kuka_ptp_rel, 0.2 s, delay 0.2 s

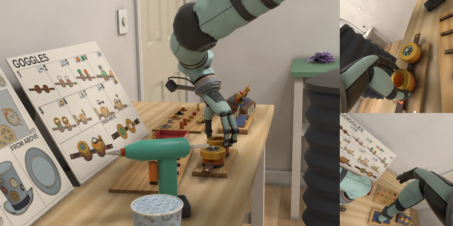R joints 123 43 -92 116 -124 89 -104, 405 1 406, 0 0 -100, 100 0 0, 81, tips 13 -10 103, 18 89 104, 3 90 105. L joints 59 23 -77 72 133 -125 -94, 361 100 50, 0 -1 -100, 95 -31 0, 49, tips 13 -8 105, 20 -70 105, 5 -69 105. Torso joints 363. Camera -214 1082 374, 57 -79 -22, -81 -58 -3

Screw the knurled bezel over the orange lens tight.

L: PTP_REL {A1 0.04, A2 0.07, A3 0.03, A4 0.45, A5 -0.13, A6 -0.49, A7 -1.00}
L: GRIP(48.6)
L: SET_thumb({thumb_x 1.0, thumb_y 10.0, thumb_z 1.0})
L: SET_index({index_x 0.2, index_y -6.2, index_z 0.0})
L: SET_middle({middle_x 0.0, middle_y -6.1, middle_z 1.0})
